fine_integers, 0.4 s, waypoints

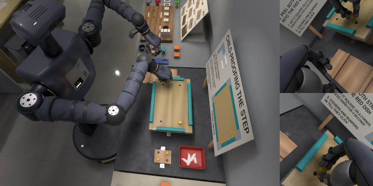R 480 241 177, 0 0 -100, 90 44 0, 9, tips 15 34 124, 24 57 125, 6 59 125, -10 43 56, -22 42 51. L 356 401 202, 0 0 -100, -99 16 0, 25, tips 15 -27 124, 24 -67 126, 6 -67 125, -10 -40 66, -22 -39 59. Base. Camera 646 -363 1035, -26 47 -85, 92 38 -7
47969,24100,17687,16623,26621,56,941,1499,3373,12443,2376,5725,12506,572,5903,12516,-978,4321,5622,-2169,4160,5106,35578,40112,20152,20337,-23936,-56,2506,1484,-2702,12424,2392,-6721,12570,640,-6695,12537,-986,-4027,6632,-2159,-3917,5900,0,0,0

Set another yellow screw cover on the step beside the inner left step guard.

47996,23966,15137,16571,26797,82,0,1494,3763,12342,2276,5425,12406,672,5808,12417,-978,4224,5822,-2169,4059,5306,35593,40098,20145,20335,-23933,-57,2494,1510,-2751,12435,2395,-6682,12564,640,-6621,12532,-988,-4031,6648,-2138,-3918,5901,1,0,2
